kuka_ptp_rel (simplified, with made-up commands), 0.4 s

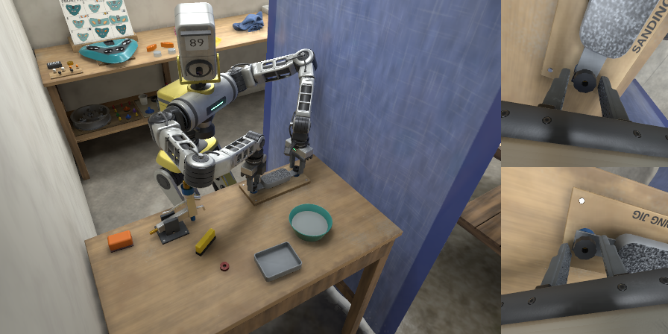R joints 95 29 -104 122 -92 78 -89, 326 -65 871, 0 0 -100, -3 100 0, 40. L joints 113 27 -127 106 -75 61 140, 418 118 871, 0 0 -100, -95 30 0, 41. Torso joints 366. Base. Camera 870 -921 1801, -42 64 -64, 83 55 1

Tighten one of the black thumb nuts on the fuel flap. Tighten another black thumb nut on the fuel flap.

R: PTP_REL {A1 0.50, A2 -0.03, A3 -0.43, A4 0.05, A5 0.22, A6 -0.56, A7 -12.62}
R: GRIP(0.3)
L: PTP_REL {A1 0.73, A2 -0.71, A3 -0.89, A4 0.01, A5 0.54, A6 -0.56, A7 12.68}
L: GRIP(0.0)
